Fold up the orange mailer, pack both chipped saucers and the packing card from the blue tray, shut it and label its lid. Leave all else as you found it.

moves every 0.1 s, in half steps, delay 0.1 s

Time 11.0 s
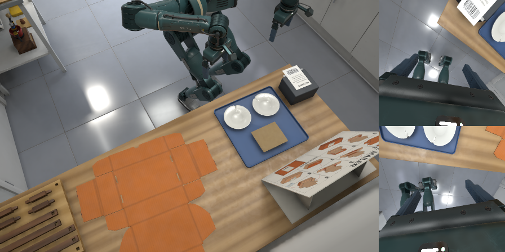C563 R521730432501600500433500425110e447680450 L592736482500600500434500425110e626693548

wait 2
R502500497499500497500
R506502494499502495500
R508504491499504490500e492506502
R511504485496504486500e489508503
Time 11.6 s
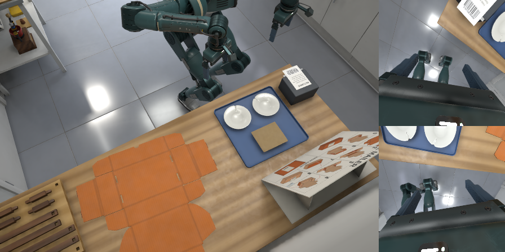C563 R521731431504600499433502426110e447681449 L592736482500600500434500425110e626693548

R514504483496504484500e485514503
R519506479496506479500e483520502
R524504474493506475500e481524501
R526502471493506473500e480526503
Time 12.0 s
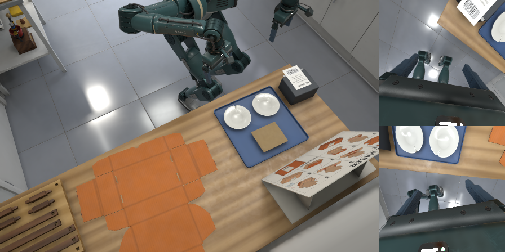C563 R525732427518598495431509429110e444684450 L592737482500600500434500425110e626693548

R531502469493506468500e480530503
R537500468490506465500e479536500
R539496467490506462500e480542498
R545490466490504460500e486540497
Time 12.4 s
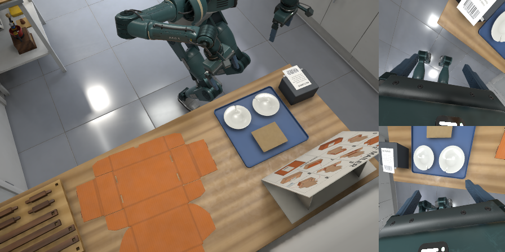C563 R532732420542590488431522431110e439690450 L592736482500600500434500425110e626693548

R551484467489504459500e490542494
R556480470488502456500
R560472475488500452500
R565464479487498449500e500552488
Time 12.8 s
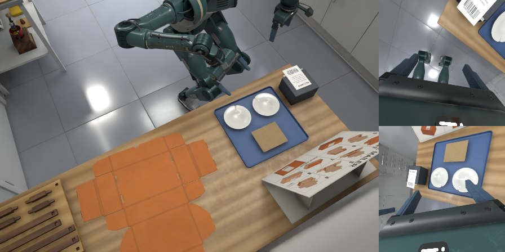C563 R544728413568571480440538430110e437701449 L592736482500600500434500425110e626693548

R570456487486496448500e507554483
R573446498484494447500e514546480
R575436510483490444500
R575426522477486443500e531544474
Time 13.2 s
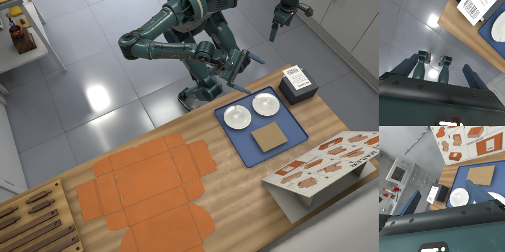C563 R559717411591536478461550423110e439712445 L592736482500600500434500425110e626693548

R571424529456482448500e537542471
R559430529426484460500e541532473
R541452521402492474500
R526472515393500483500
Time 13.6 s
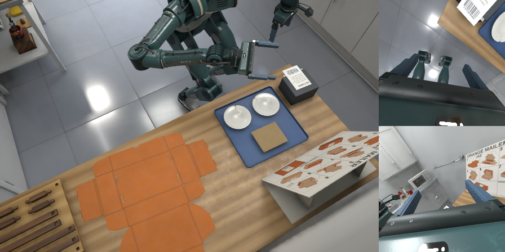C563 R574701417599491485486510401110e448722438 L592737482500600500434500425110e626693548

R516486516390506488500
R511490520389510490500
R510488527385512488500
R507482536381510483500
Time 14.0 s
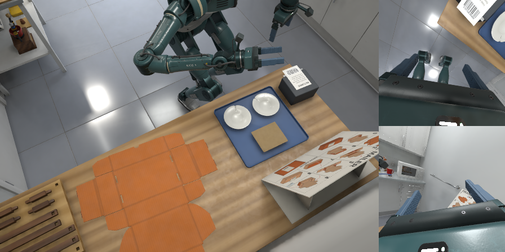C563 R577698421597475493479441422110e451726437 L592736482500600500434500425110e626693548

R505476549378508479500
R502476561371506475500
R497484570371502472500e517494491
R493498577369498471500e515482490
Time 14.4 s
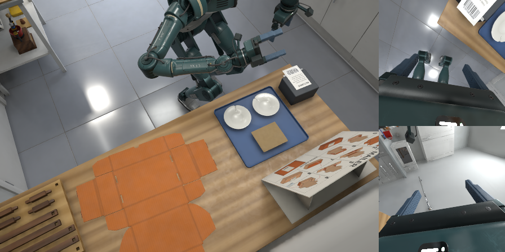C563 R578693433591463519462408505110e455730436 L592736482500600500434500425110e626693548

R492518574371494472500e515482490
R489538567372488473500e515482490
R487558555377484474500e517484491
R484572539382480477500e514480492
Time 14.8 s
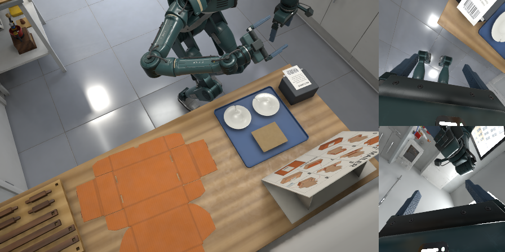C563 R576699448582482554444461573110e458726433 L592737482500600500434500425110e626693548

R480582523387476480500e513480494
R475588507393472485500e510482494
R472588489400468489500e510480494
R467586472407466493500e510478494
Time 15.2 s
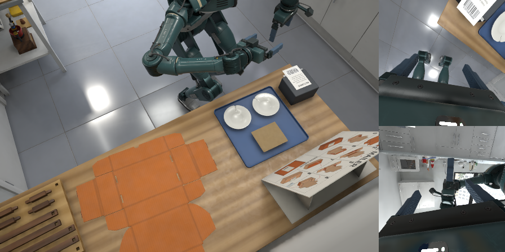C563 R571717452571524567430533563110e461722432 L592737482500600500434500425110e626693548

R464580461413464499500e510476494
R459570454419462505500e510478494
R455560449426460509500e511480497
R453550450433460513500e508478498 Le500500500
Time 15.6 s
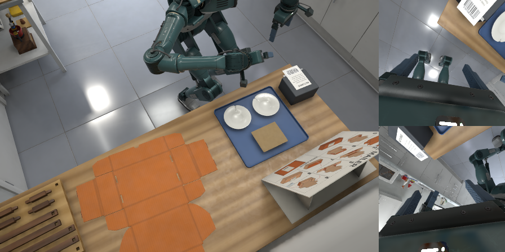C563 R563734443553565555419558509110e463717431 L592736482500600500434500425110e626693548

R452540452438460516500e508480498
R452526454446460518500e511480497
R454516460451460521500e515474497
R458508465458462522500e513476498
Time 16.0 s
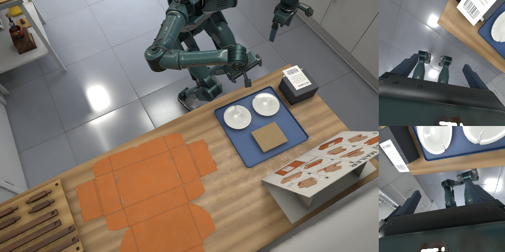C563 R552742433530590532418541460110e465713430 L592736482500600500434500425110e626693548

R461498467465468521500e513482498
R467494472470472520500e513482498
R472492477474476517500
R477490480479482516500
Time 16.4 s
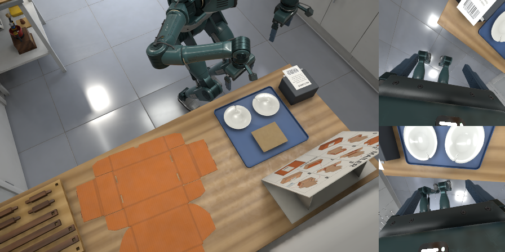C563 R543741425508599509428512431110e468707430 L592736482500600500434500425110e626693548

R481492485484486512500
R488494489489490507500
R492496493494496506500
R497498498498498503500
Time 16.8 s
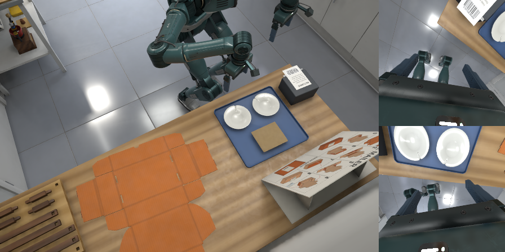C563 R540740423501600501433501426110e468706430 L592736482500600500434500425110e626693548

hold
hold
hold
B500498499
B501496498
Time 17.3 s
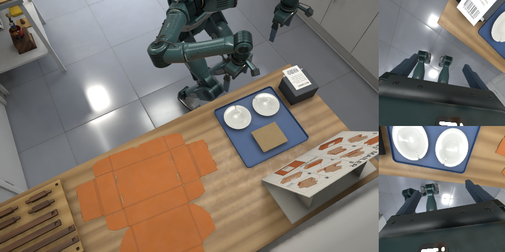C563 R540740423500600500434500425110e468706430 L592736482500600500434500425110e626693548

B502493496
B502490495
B502487493
B503485492
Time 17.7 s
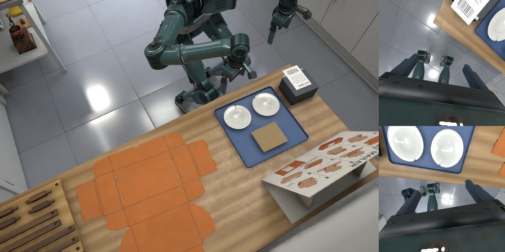C563 R537740419500600500433500426110e466706428 L589736478500600500433500426110e624693544

B503483491
R501500498 B503481490
B504478488
B505476487
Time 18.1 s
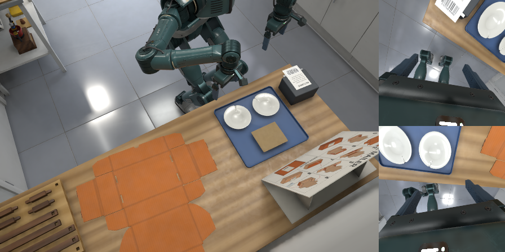C563 R528740412500600500430500428110e458706423 L583736469500600500431500428110e620693535

B505474486
B505472485
B505470484
B506468483
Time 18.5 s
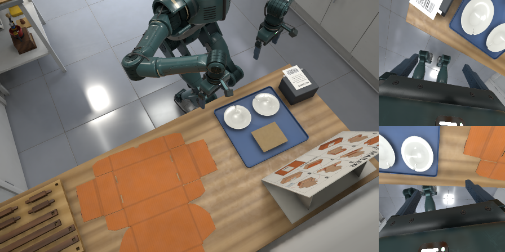C563 R515740401500600500427500431110e447706416 L572736456500600500428500431110e613693520

B506467482
B506466482
B506465481
B506464481
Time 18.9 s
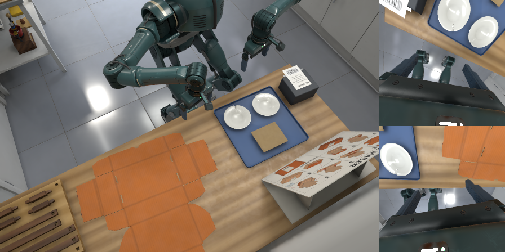C563 R499740389500600500424500435110e431706407 L558736440500600500424500435110e603693503

B507462480
B507461479
B507462479
B507461479
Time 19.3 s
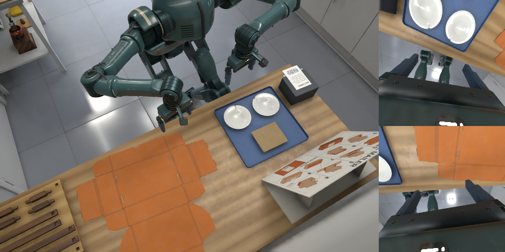C563 R479740375500600500420500441110e413706399 L542737423500600500420500440110e590693483

B507461480
B507461479
B507461479
B506462480
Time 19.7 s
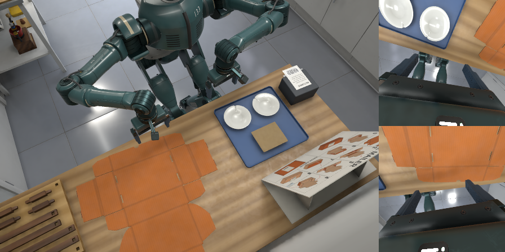C563 R458740363500600500416500446110e393706391 L524736406500600500416500445110e576693464

B506462480
B507463480
B507464481
R500500500 B506465481
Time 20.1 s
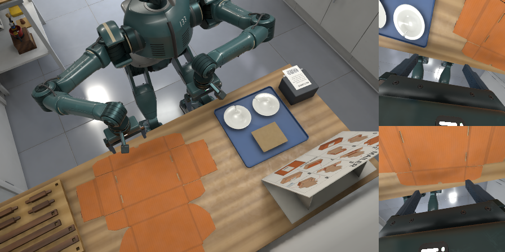C563 R437740353500600500413500451110e374706384 L505736392500600500413500451110e561693446

B506466482
B506468483
B506469484
B505471484
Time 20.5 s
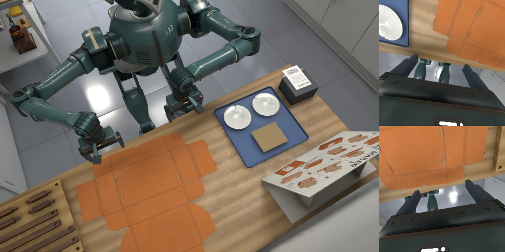C563 R415740344500600500410500457110e352706379 L486737379500600500410500456110e543693427

B505473485
B504475487
B504477488
B504480489
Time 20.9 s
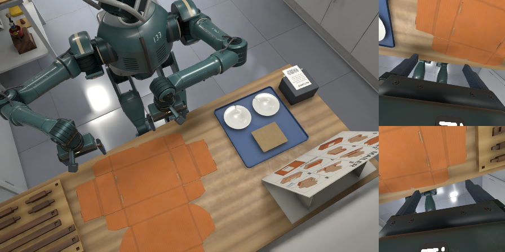C563 R402740340500600500408500460110e342706377 L474737372500600500409500460110e534693419

B504482490
B503484491
B502486493
B502489494
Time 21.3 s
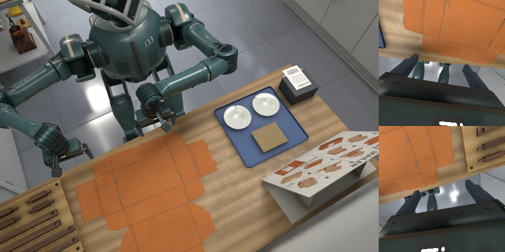C563 R391740336500600500407500463110e332706375 L464736366500600500407500462110e525693411

B502492495
B501494497
hold
hold
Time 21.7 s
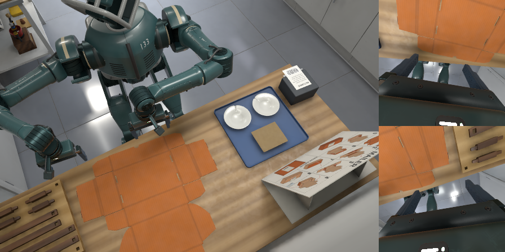C563 R387740335500600500407500464110e327706374 L460736364500600500407500463110e521693407

hold
hold
hold
R501514503500500500460 L518514508500500500460
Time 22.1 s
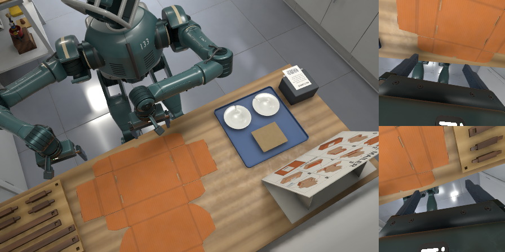C563 R387740335500600500407500464110e327706374 L460736364500600500407500463110e521693407

R503530506500500500460 L535528515500500500460
R505536507500500500460 L540534518500500500460
R505536507500500500460 L539534520500500500460
R504534505500498500460 L540532518500500500460
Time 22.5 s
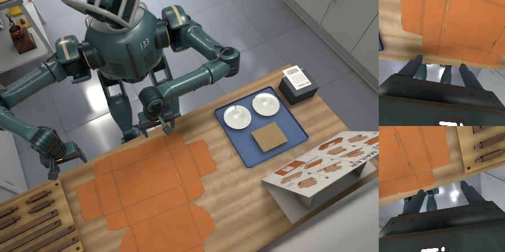C563 R388746336500600500407500464083e326708375 L467742367500600499407500464087e527696410

R503534506500498500460 L542532519500500500460
R503536506500500500460 L540532518500498500460
R503536506500500500460 L540532518500498500460
R504536505500500500460 L540532518503500499460
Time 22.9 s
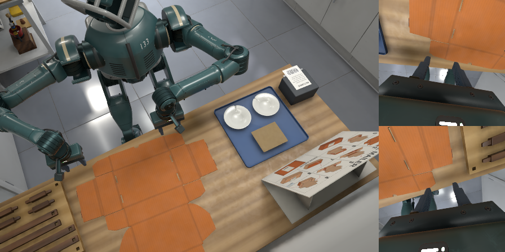C563 R389754338500600500407500463047e325710375 L476750372500600499407499463051e536700416

R505540507500500500460 L540534518503500499460
R505542507500500500466 L537534519500500500463
R504544505 L536534518
R502550504 L535538515
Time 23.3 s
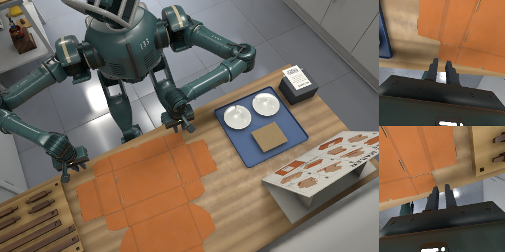C563 R390763339500600500407500463011e325713376 L485757376500600500407500463015e543705422

R503556502 L532546513
R503554502 L522558510e517520519
R503548502e501508498 L513568505
R502534501498498499500 L505568503
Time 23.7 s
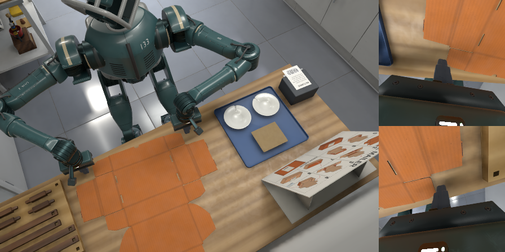C563 R390775339500600500407500464000e325717375 L491769378500600500407500463000e548710427

R500522500 L500562500
R499520502 L498548499
R500516500 L498530499
R500516500 L500516500
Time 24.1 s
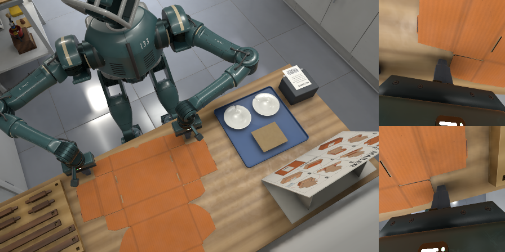C563 R391779339500600499407500463000e325717375 L491781379500600499407500463000e548716427

R500518500 L501514498
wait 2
R512512502 L489508496
R524508507 L481504494
R530502508 L481504494
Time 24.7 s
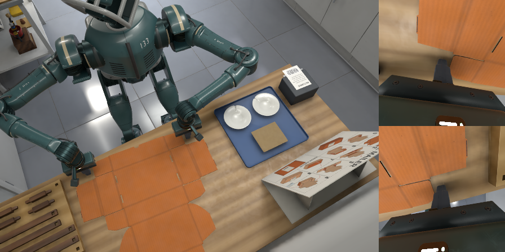C563 R391779339499600499407499463000e325717375 L491781379501600500407501463000e548716426

R522496506502500497500
R512480502506498485500
R510462503510498474500
R516454504512498470500
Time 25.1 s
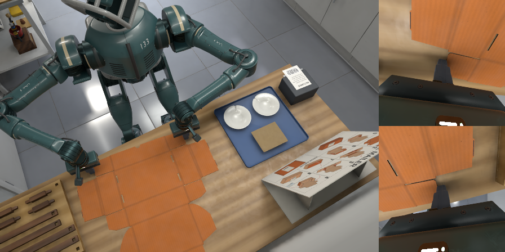C563 R395777340503600501407504463000e326717374 L489781378501600500407501463000e547716425

R521456507512500470500
R523466508512500470500
R523476508512500470500
R523480508512500470500
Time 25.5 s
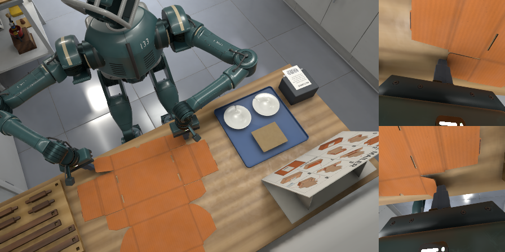C563 R398768342525596510411527464000e322717378 L489781378501600500407501463000e547716425

R526484510511500472500
R532490513510500478500
R538496517506500485500
R553504523504500493500e515496481
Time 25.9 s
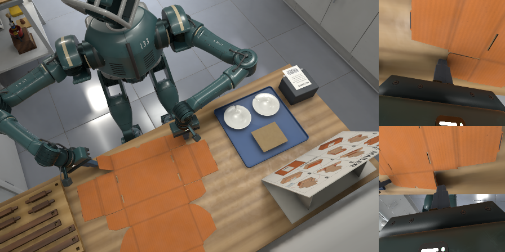C563 R403764344543589517418546467000e320717380 L489781378501600500407501463000e547716425

R561504526
R561512526497498505500
R558526524494500515500
R551538520491500520500
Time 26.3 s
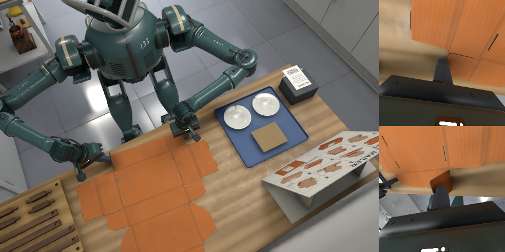C563 R416766349544588518419548466000e325717375 L489781378501600500407501463000e547716425

R543544518490500522500
R530544512493500517500
R517538507497500510500
R506522501
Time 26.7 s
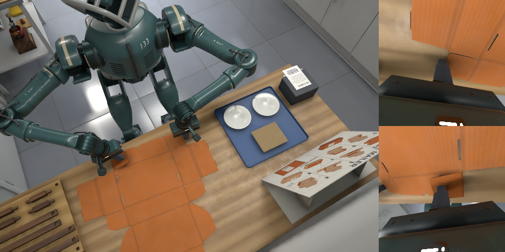C563 R425775353530595512413532464000e336718366 L489781378501600500407501463000e547716425

hold
hold
L492500493
L491494492500500504500
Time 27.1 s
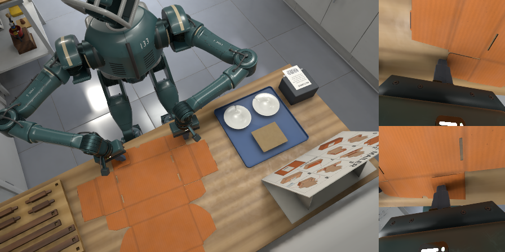C563 R426776353528595511412531464000e338719365 L489781378501600500407501463000e547716425

L487478490494500515500
L484462491490500526500
L480454491487500532500
L474456490486500533500
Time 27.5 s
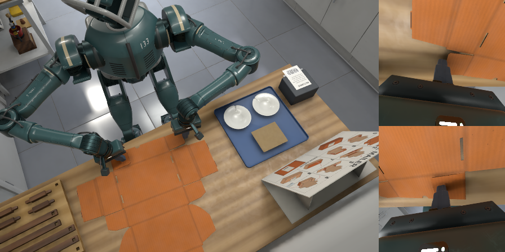C563 R426776353528595511412530464000e338719365 L488775377489599496408489463000e549716428

L472466489488500533500
L474476490489500531500
L472482489488500530500
L470486488488500530500
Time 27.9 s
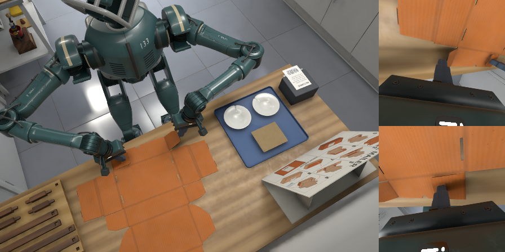C563 R426776353528595511412530464000e338719365 L484768375468594487413465465000e554717435

L465490485492500523500
L459496483496500516500
L447506477498500508500
L435514472
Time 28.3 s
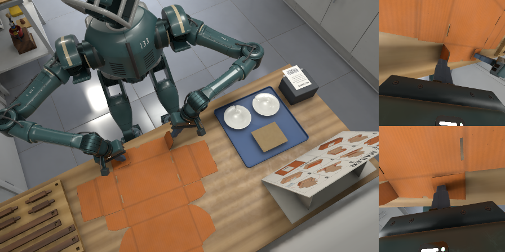C563 R426776353528595511412530464000e338719365 L476765372454587481420451467000e554720437

L437516473502500492500e457494434
L442524476506500485500e448484429
L450536479507500479500
L458544481508500477500
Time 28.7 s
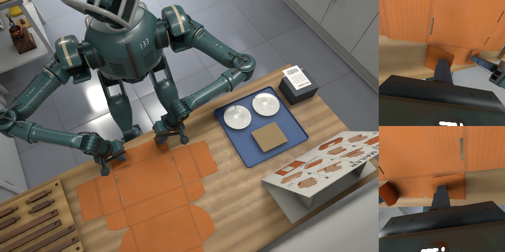C563 R426776353528595511412531464000e338719365 L462770367461591484416458466000e545720423

L471544486507500483500
R505510503 L485536494503500490500
R517510507e514496492 L506524501
R532510513 L523510508
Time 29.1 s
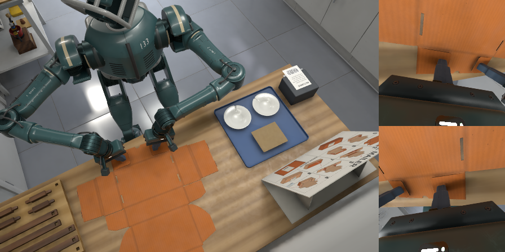C563 R426776353528595511412530464000e338719365 L457778364472595488412469464000e535720413

R541512517 L532510513
R536506514 L532504513
R513478505502498501500 L527478513503500499500
R489444496499500502500 L527444513502500497500
